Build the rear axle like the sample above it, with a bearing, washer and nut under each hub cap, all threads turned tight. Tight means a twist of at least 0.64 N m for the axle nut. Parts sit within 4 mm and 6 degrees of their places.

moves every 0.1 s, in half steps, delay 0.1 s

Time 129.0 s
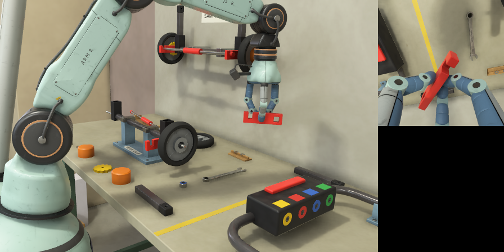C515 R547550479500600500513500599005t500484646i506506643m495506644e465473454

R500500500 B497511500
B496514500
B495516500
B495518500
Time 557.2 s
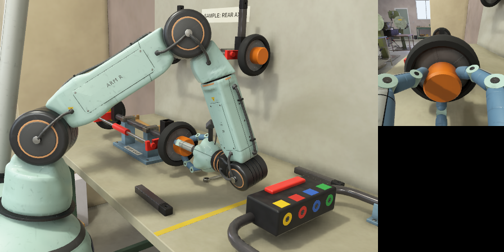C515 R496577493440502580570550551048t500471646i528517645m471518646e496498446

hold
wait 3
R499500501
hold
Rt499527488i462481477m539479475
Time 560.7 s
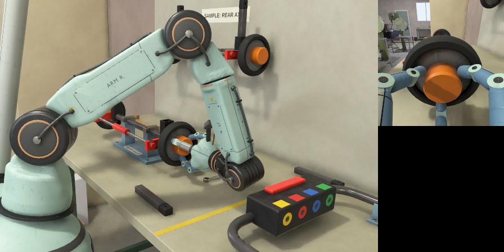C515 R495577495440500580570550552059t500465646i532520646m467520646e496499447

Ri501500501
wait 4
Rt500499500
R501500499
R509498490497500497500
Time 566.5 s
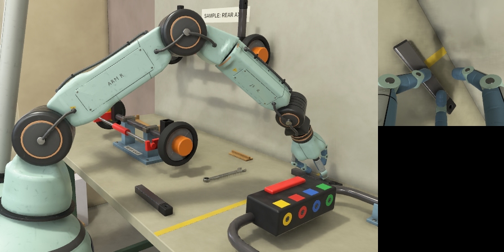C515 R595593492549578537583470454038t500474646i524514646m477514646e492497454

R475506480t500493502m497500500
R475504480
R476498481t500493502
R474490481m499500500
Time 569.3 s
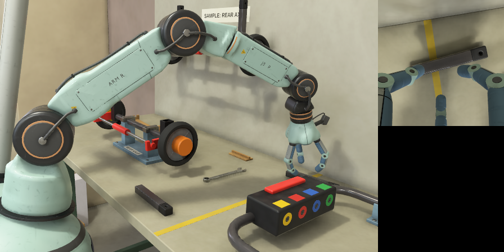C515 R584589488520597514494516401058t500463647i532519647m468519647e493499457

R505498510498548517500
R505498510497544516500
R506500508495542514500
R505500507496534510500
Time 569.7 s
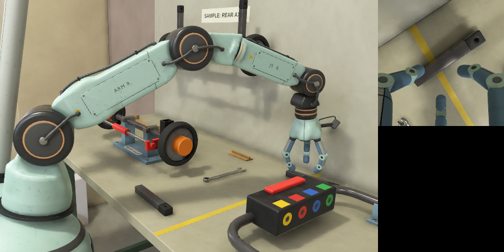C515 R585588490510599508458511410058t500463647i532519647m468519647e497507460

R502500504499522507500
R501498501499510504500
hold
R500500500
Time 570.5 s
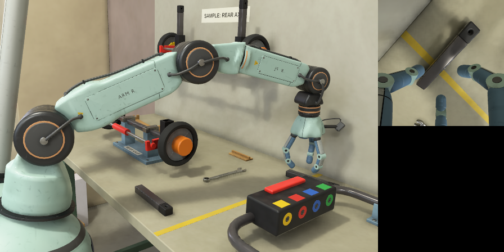C515 R585588490505600504442506419058t500463647i532519647m468519647e500514461

B500479500
B500475500
B500475500
B501480500
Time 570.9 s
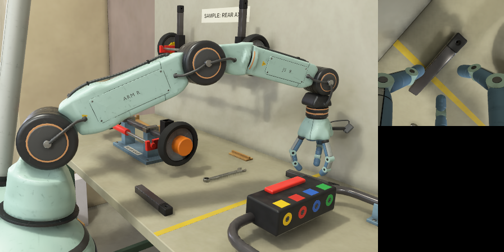C515 R590588484505600504442506419058t500463647i532519647m468519647e505513455

B501489500
hold
hold
hold
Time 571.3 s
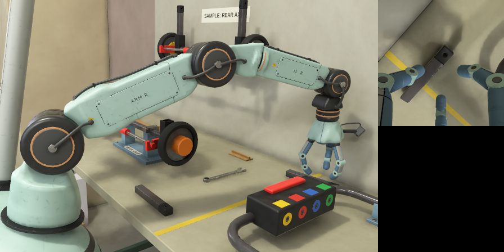C515 R594588479505600504442506419058t500463647i532519647m468519647e509514450

hold
R500502500500502500500
hold
hold
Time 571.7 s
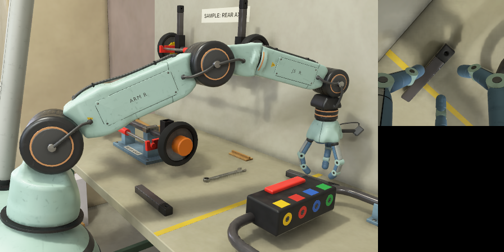C515 R593588480505600504441506419058t500463647i532519647m468519647e508513451

hold
R502500507499508501500
R504498514497514506500
R504500520496520507500
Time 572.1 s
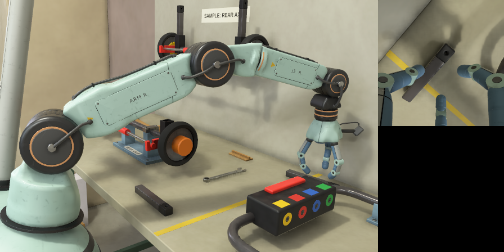C515 R593588480505600503439506421058t500463647i532519647m468519647e509514451

R504502522496524507500
R501512517496516504500
R500520508499506501500
R500514503
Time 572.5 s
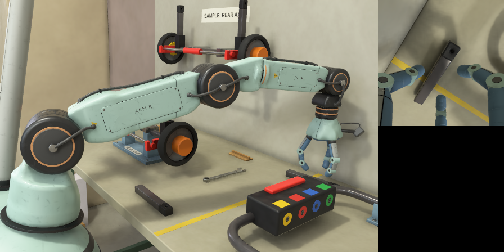C515 R594589484500600500429500430058t500463647i532519647m468519647e512527454

hold
hold
hold
R500522497
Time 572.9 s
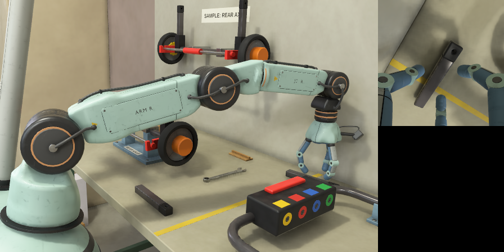C515 R594591485500600500428500431058t500463647i532519647m468519647e513528454

R501542496
R501542499
R500534500
R500518500
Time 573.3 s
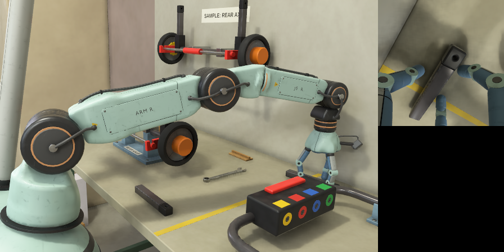C515 R594598484500600500428500431058t500463647i532519647m468519647e513528454

hold
hold
Rt500506499i496498500m504498500
hold
Rt500506500i496498500
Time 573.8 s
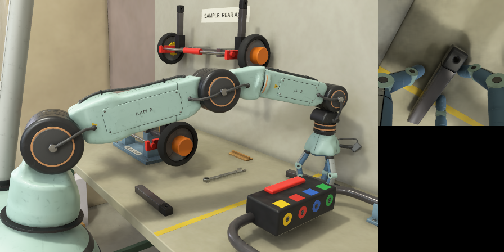C515 R594600484500600500428500431057t500464647i531518646m468518646e513529454

Rt500504500i496497500m504498500
Rt500504500i496497500m504498500
Rt500505500i496498500
Ri496498500m504498500
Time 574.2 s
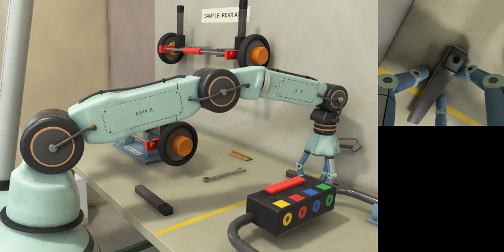C515 R594600484500600500428500431046t500471646i527516646m471516646e513529454

Rt500504500i496498500m504498500
Rt500505500i496498500
Ri496497500m504498500
Rt500499500i496497500
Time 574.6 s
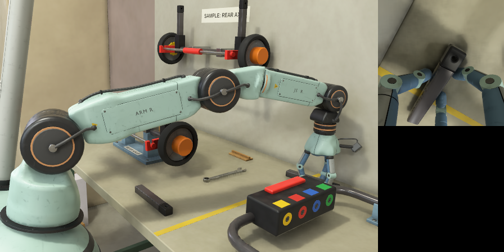C515 R594600484500600500428500431038t500476647i523514646m475515646e513529454

Rt500499500i501500500m504497500
Ri501500500m504497500
Rm504497500
Rm504497500
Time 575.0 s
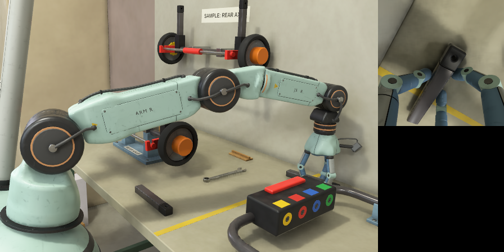C515 R594599484500600500428500430036t500475647i523513647m478514647e513529454

Rt500502500i499499500m501499500
Rt500508497i491494496m508495496
Rt500515494i483490492m516490492
Rt500518491i479487488m521487488
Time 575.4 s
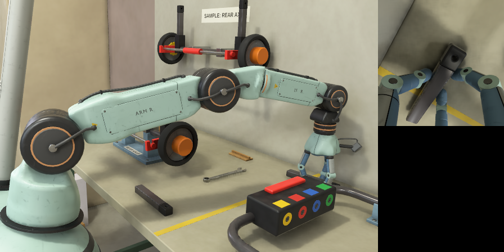C515 R594600484500600500428500430030t500476647i520512646m481512646e513529454

Rt500518492i485489492m515488491
Rt500519492i491489495m509488494
Ri495488496m504487496
Ri496487496
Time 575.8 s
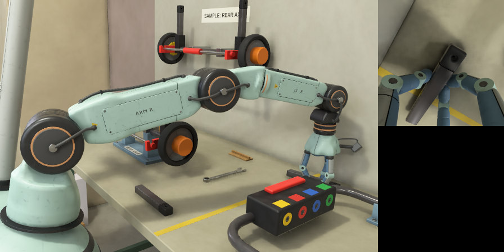C515 R594600484500600500428500430019t500477646i510511643m491511643e513529454

Rm503486496
Ri497486495m503485495
hold
Rt500520491i498486496m502485495
R500502500
Ri499486496m500485496
hold
Ri500485496m500484496
Rt500519492i490490493m510490493
hold
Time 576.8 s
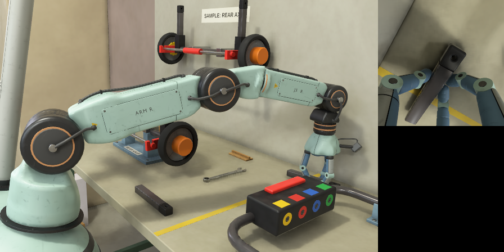C515 R594600484500600500428500430019t500476647i510510643m490510643e513528454

R500498500
R499478501
R494454503500498500500
R475448513504488504500
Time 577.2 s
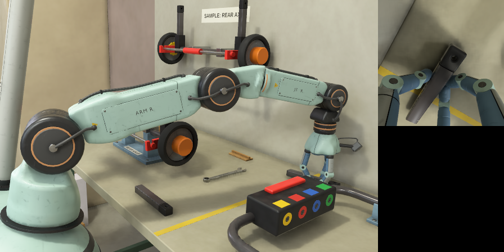C515 R594598484500600500428500431018t500477647i508511642m492511643e513528454

R453452528510476507500
R434460543516466509500
R419466551519460509500
R415470552522458509500
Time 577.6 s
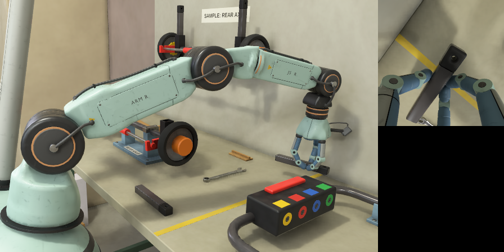C515 R585588490495600507441503420018t500477647i508511642m493511642e507514455

R416470554522458509500
R416472556523458507500
R418474558524460506500
R418472561526458504500
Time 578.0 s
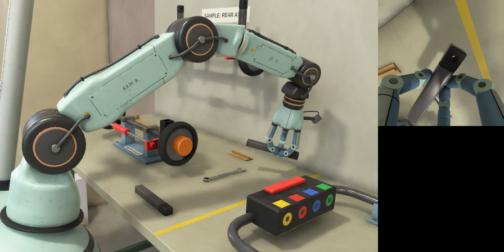C515 R566581502486597520468515406018t500477647i508511642m493511642e498499456

R418474563527458503500
R421476563528460501500
R420476565530462500500
R421476563530462500500
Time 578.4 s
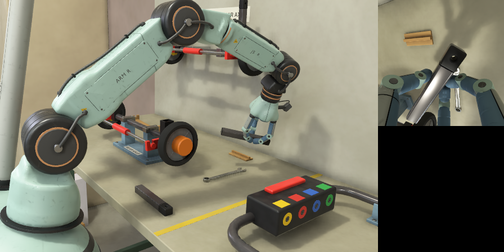C515 R547576516477591533497534406018t500477647i508511642m493511642e489491457

R421476566531462498500
R422476565531464496500
R422476565532466494500
R421476563534466493500
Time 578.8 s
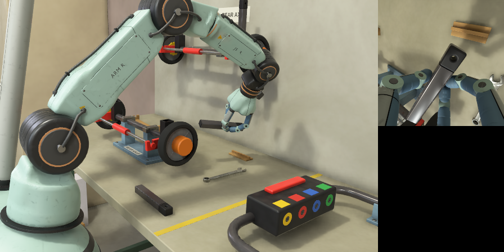C515 R529570531468583545524553419018t500477647i508511642m493511642e483485458

R422476565535466491500
R420476565535468491500
R421476563535470491500
R422476565536470490500
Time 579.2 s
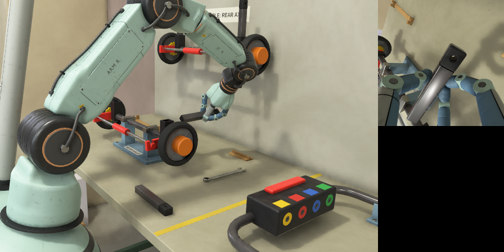C515 R512565546460573556546569444018t500477647i508511642m493511642e476482460

R424476569539472487500
R426476570539474487500
R429474573539474487500
R433476574540476485500
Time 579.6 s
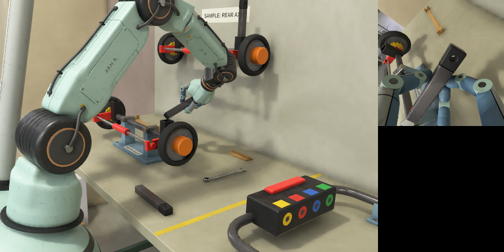C515 R494559561454559566562575476018t500477647i508511642m493511642e472480463

R437474578542478484500m507488493
R442474579540480482500
R443474583540480482500
R445472588542482481500
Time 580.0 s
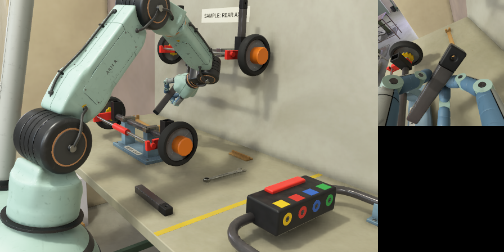C515 R480553578448545573572568509018t500477647i508511642m493511642e469483470

R449474586542486481500
R449474583540488482500
R450474582540488482500
R461478567535492486500
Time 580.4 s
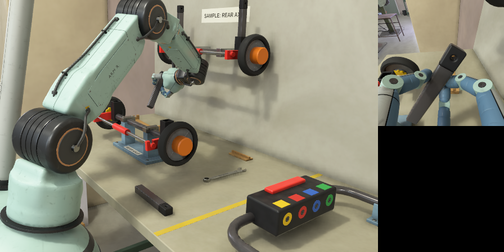C515 R468547597444530578578550537018t500477647i508511642m493511642e467489479

R473486548525496490500
R487492523513498495500
R496498507
R500498500
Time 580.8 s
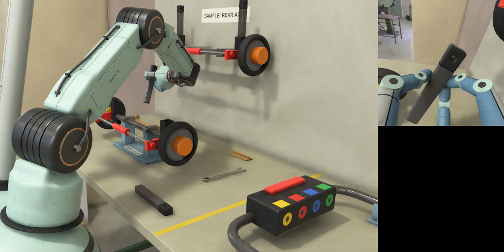C515 R461543608443520580580536549018t500477647i508511642m493511642e466494485

hold
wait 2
B499499500
B497495500
B494489500
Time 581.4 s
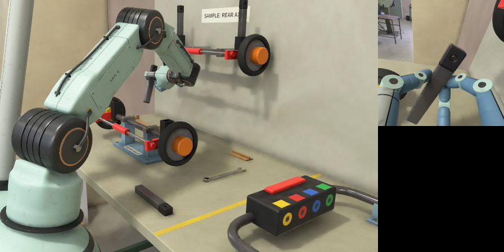C515 R461543607443519580580536549018t500477647i508511642m493511642e465494485

B490483500
B486477500
B484473500
B482470500
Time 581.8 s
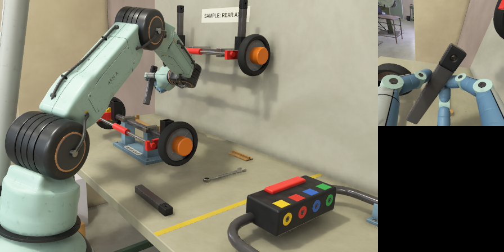C515 R462543598443519580580536549018t500477647i508511642m493511642e466494477

B481467500
B480465500
Rm506487494 B479464500
B480466500
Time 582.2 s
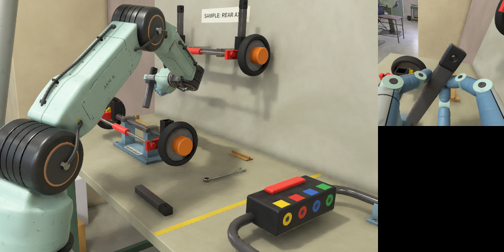C515 R464543581443519580580536549018t500477647i508511642m493511642e468494461

B481468500
B482470499
B484473499
B487477500
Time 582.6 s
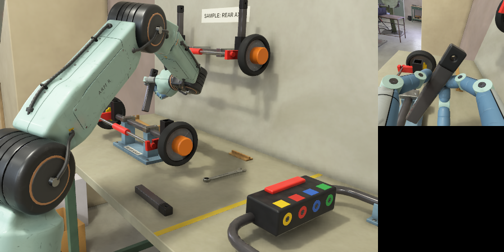C515 R466543564443519580580536548018t500477647i508511642m493511642e469494444

B489482500
B492487500
B496493500
hold
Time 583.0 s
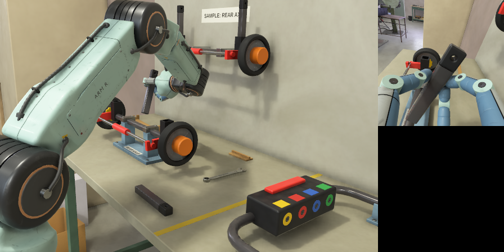C515 R466543555443519580580535549018t500477647i508511642m493511642e470494434

hold
hold
hold
hold
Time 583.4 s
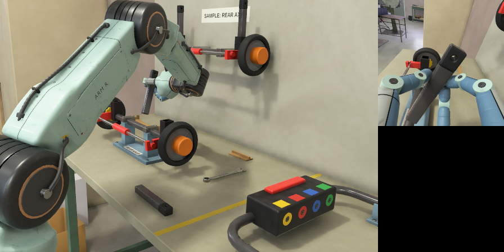C515 R466543556443519580580536548018t500477647i508511642m493511642e470494434

hold
R482494516506498497500
R461486535510498495500
R442482550515498492500
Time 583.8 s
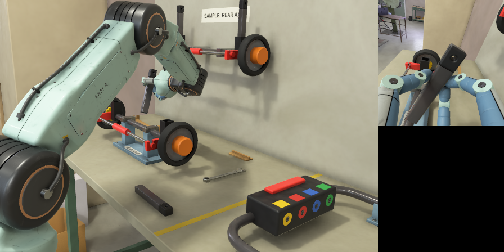C515 R464542558443518580580533550018t500477647i508511642m493511642e470495434

R432480560519498491500
R428478565519496491500
R427476566519496491500
R427476566522498490500
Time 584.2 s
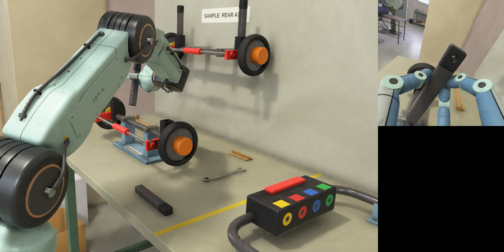C515 R449537571441511580580520556018t500477647i508511642m493511642e464500441

R428476565522500490500m508489493
R430476563519500491500
R435480557519500491500
R452498541515500495500
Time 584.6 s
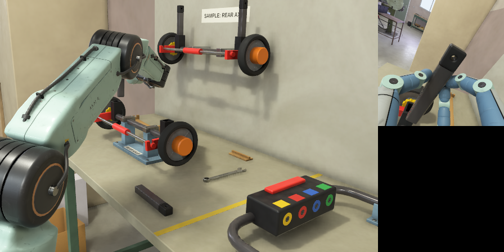C515 R433531585441503581581505559018t500477647i508511642m493511642e456509450

R474516523508500497500
R491514510
hold
hold
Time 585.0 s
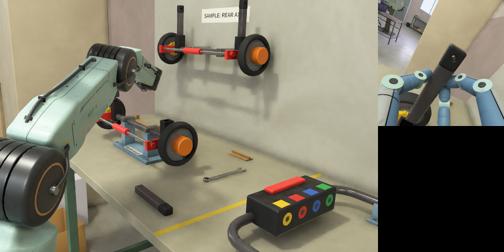C515 R427533590441500581581500559018t500477647i508511642m493511642e452517455

hold
hold
R501504496500494500500
R504510490499488501500
R505514491499490501500
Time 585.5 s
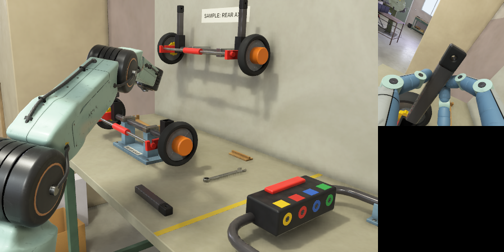C515 R428534589438500579579500562018t500477647i508511642m493511642e453518455

R501516496
R499514499
R500516500
R501516501
